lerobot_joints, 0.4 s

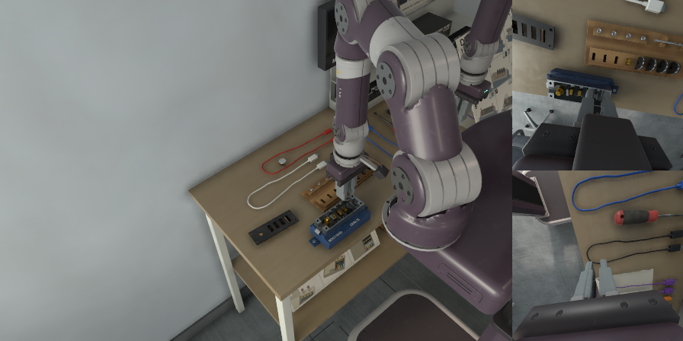R joints 29 20 49 107 1 5 61, 297 -318 124, -1 0 -100, 100 0 -1, 12. L joints -20 35 36 111 3 -3 18, 323 94 94, 1 0 -100, 1 -100 0, 17. Torso joints 817. Base. Camera -156 618 940, 60 -34 -73, -59 -80 -11
{"right_j1.pos": 28.5, "right_j2.pos": 20.1, "right_j3.pos": 48.8, "right_j4.pos": 106.6, "right_j5.pos": 0.7, "right_j6.pos": 5.0, "right_j7.pos": 60.6, "right_grip.pos": 13, "left_j1.pos": -20.0, "left_j2.pos": 34.9, "left_j3.pos": 36.3, "left_j4.pos": 110.9, "left_j5.pos": 2.6, "left_j6.pos": -2.5, "left_j7.pos": 17.9, "left_grip.pos": 18, "t1.pos": 817.2, "forward.pos": 0.0, "left.pos": 0.0, "turn_left.pos": 0.0}

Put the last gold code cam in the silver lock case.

{"right_j1.pos": 28.5, "right_j2.pos": 20.0, "right_j3.pos": 48.8, "right_j4.pos": 106.7, "right_j5.pos": 0.8, "right_j6.pos": 4.9, "right_j7.pos": 60.5, "right_grip.pos": 13, "left_j1.pos": -24.9, "left_j2.pos": 44.2, "left_j3.pos": 29.0, "left_j4.pos": 98.0, "left_j5.pos": -1.5, "left_j6.pos": 8.3, "left_j7.pos": 28.8, "left_grip.pos": 19, "t1.pos": 817.2, "forward.pos": 0.0, "left.pos": 0.0, "turn_left.pos": 0.0}
